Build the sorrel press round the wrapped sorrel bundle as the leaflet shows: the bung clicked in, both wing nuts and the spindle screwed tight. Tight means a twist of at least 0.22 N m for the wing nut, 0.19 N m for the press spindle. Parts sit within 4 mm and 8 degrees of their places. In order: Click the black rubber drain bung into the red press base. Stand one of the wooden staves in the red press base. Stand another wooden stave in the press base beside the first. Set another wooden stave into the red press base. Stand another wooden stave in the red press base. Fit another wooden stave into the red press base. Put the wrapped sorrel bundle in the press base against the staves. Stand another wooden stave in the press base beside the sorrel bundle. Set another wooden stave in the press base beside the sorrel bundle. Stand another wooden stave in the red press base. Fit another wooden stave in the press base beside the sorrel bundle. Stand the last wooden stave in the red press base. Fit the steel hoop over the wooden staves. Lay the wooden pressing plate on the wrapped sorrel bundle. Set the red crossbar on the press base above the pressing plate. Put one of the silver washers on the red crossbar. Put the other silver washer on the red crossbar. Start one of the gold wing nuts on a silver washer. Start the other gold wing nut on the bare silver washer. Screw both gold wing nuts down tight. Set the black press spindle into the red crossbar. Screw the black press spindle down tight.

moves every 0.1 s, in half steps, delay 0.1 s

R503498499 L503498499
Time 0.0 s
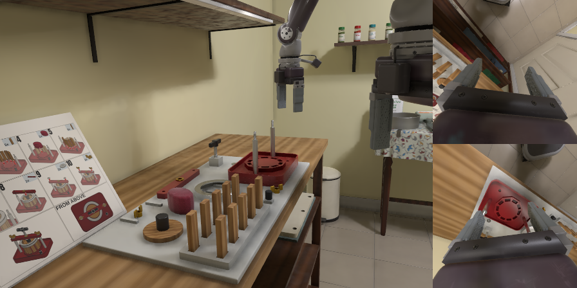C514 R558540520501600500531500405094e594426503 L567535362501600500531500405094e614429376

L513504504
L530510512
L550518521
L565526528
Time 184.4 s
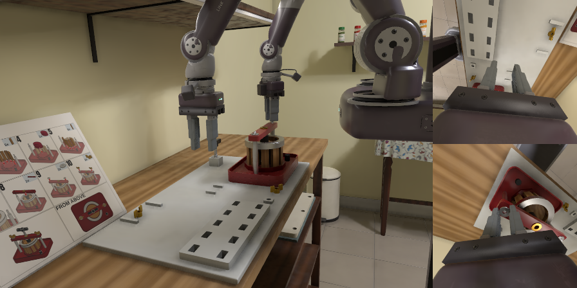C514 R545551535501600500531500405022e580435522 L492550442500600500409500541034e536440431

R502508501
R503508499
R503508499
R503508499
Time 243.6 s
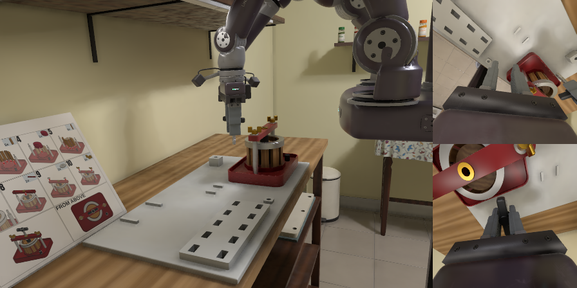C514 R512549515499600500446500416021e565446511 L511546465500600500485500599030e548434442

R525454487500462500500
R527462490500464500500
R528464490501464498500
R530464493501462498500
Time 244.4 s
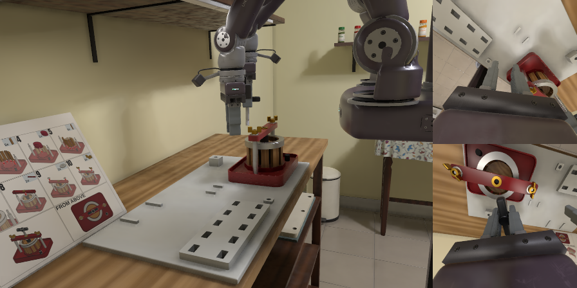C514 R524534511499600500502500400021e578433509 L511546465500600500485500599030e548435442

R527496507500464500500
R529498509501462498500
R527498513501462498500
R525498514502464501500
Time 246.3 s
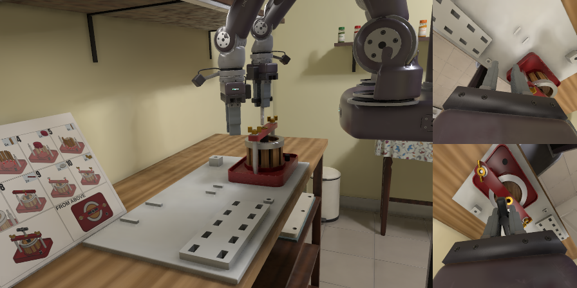C514 R535536516500600500558500419021e585430511 L511546465500600500485500599030e548435442

R506500489501498498500
R504502493
R503506497
R503508499
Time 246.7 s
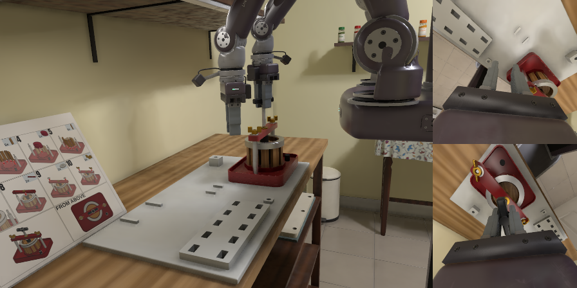C514 R536537514502600500559499419021e584431510 L511546465500600500485500599030e548435442

R503508499
R501508498
R501508498
R503508499
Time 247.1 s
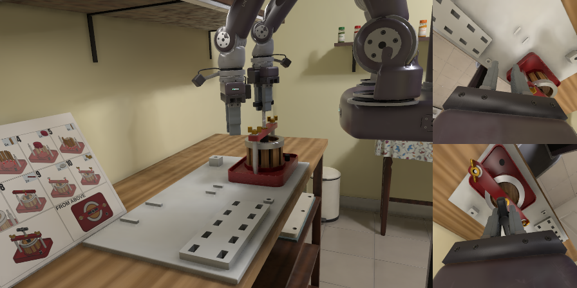C514 R536539514502600500559499419021e583432510 L511546465500600500485500599030e548435442

R503498499
hold
hold
hold
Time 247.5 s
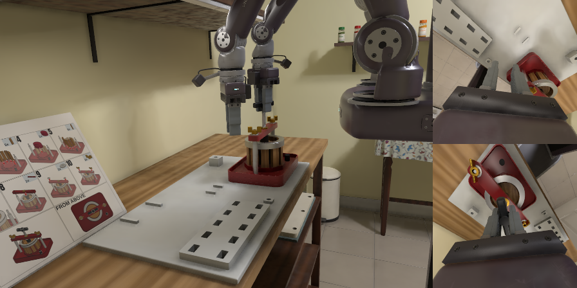C514 R536540514502600500559499419021e583432510 L511546465500600500485500599030e548435442

hold
hold
R502498501500516500500
R502500501500536500500
R502500501500566500500
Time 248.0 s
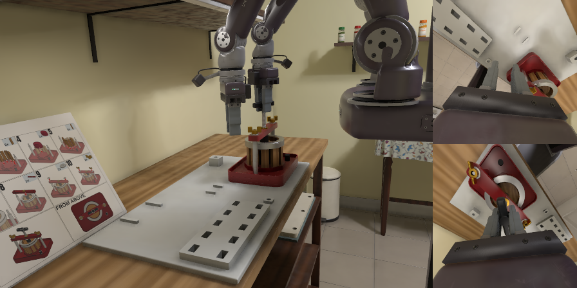C514 R536540514502600500548500412021e583432510 L511546465500600500485500599030e548435442

R502500501502592501500
R502500501502604501500
R502500501502606501500
R502500501502606501500
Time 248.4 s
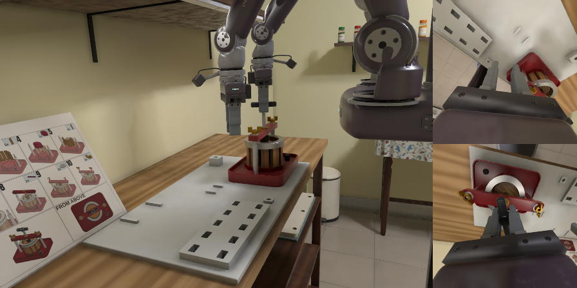C514 R536540514501600500485500401021e583432510 L511546465500600500485500599030e548435442

R502498501502606501500
R502498501503606499500
R502498501503606499500
R502498501503606499500
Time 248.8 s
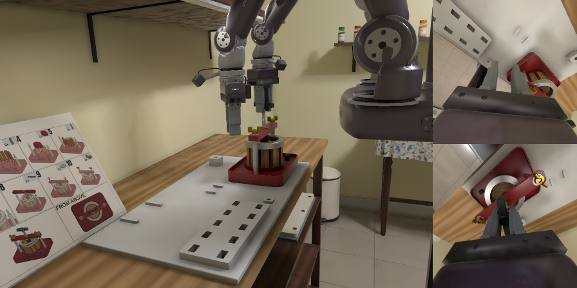C514 R536540514501600500413501451021e583432510 L511546465500600500485500599030e548435442

R502498501503606499500
R501498498503606499500
R501498498503606499500
R501498498502606501500
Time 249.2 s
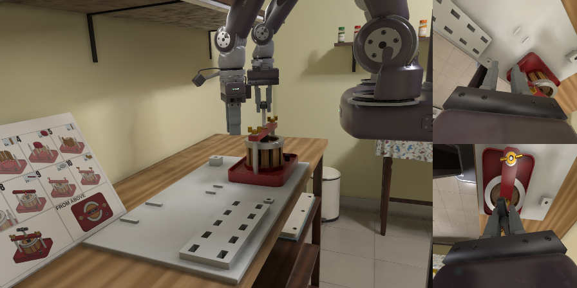C514 R536540514501600500402501520021e583432510 L511546465500600500485500599030e548435442

R501496498502606501500
R500496500502606501500
R500498500502592501540
R500498500500516500540
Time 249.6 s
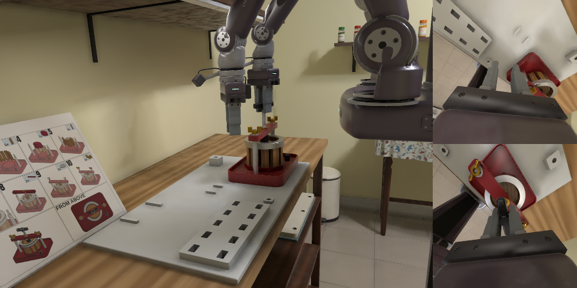C514 R536540514501600500452500588021e583432510 L511546465500600500485500599030e548435442

R500498500500434500540
R503498499500396500540
R504498499500388500531
R504498499500390500500
